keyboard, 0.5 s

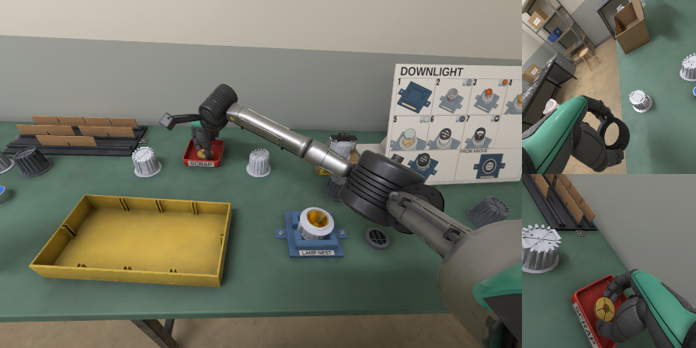R -140 414 525, -1 100 3, -49 -3 87, 38, tips 15 19 124, 24 71 126, 6 71 126, -10 42 60, -21 40 55. L -470 283 158, 0 100 0, 92 0 40, 50, tips 16 -14 124, 24 -79 126, 6 -79 125, -10 -43 56, -22 -42 51. Base. Camera 1285, 3 69 73, 100 -5 0

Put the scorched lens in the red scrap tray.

R> z13 thumb 0 -5 0 index 0 7 0 middle 0 7 0 ring 0 1 2 little 0 0 3 L> x15
